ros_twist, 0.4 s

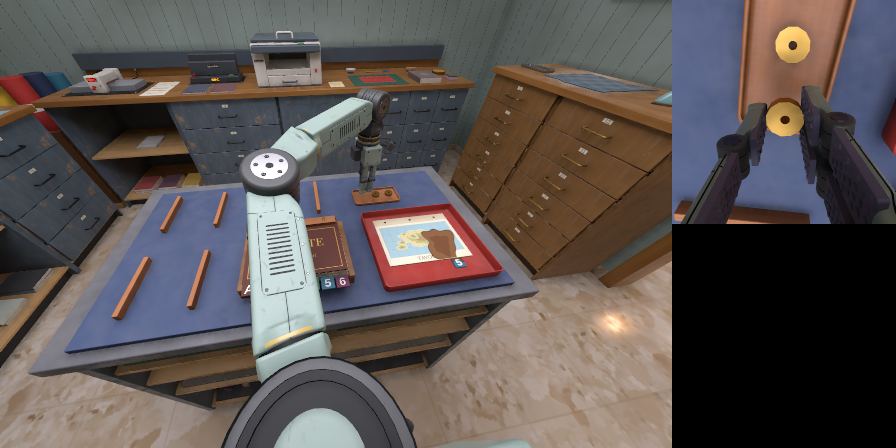R 835 -204 914, 0 0 -100, -99 -15 0, 24. Base. Camera 236 -13 1349, 70 -11 -71, -16 -99 0

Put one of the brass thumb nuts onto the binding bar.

twist: {linear: {x: -0.016, y: 0.031, z: 0.147}, angular: {x: 0.00, y: 0.00, z: 1.88}}
gripper: {position: 0.015}
cmd_vel: {linear: {x: 0.000, y: 0.000}, angular: {z: 0.000}}
